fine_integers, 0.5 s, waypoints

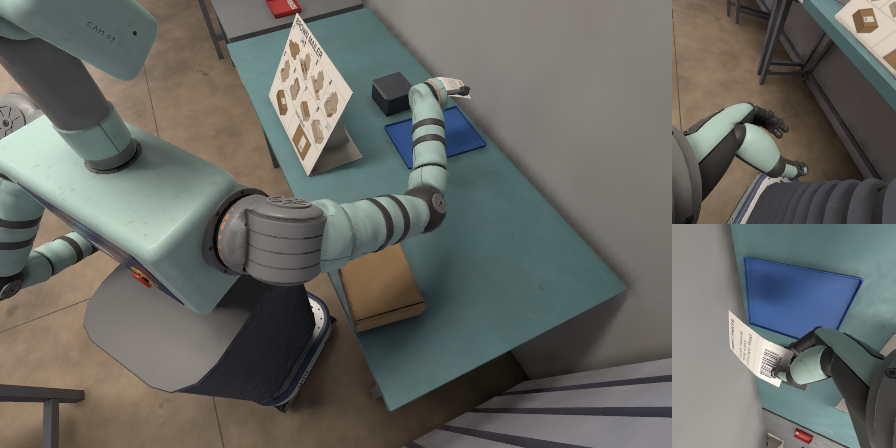R 727 -243 991, 98 21 0, 0 0 -100, 0, tips 13 36 104, 18 44 105, 3 44 105. L 118 267 733, 39 -80 -45, -68 -58 45, 50, tips 13 -8 105, 17 -70 105, 3 -71 105. Base. Camera -78 -402 1589, 42 27 -87, 50 -87 -3
72651,-24301,99066,-13001,10522,-10581,0,1320,3609,10414,1770,4418,10524,319,4417,10503,11781,26693,73260,20751,-6332,9117,4972,1296,-807,10477,1741,-7005,10526,300,-7073,10542,0,0,0

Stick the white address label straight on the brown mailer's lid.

72627,-24339,99083,-12997,10518,-10585,0,1503,5083,9810,1678,3418,10100,358,4017,10284,11751,26689,73270,20749,-6334,9121,4936,1334,-832,10485,1737,-6947,10527,303,-7089,10545,-6101,-1398,-2916
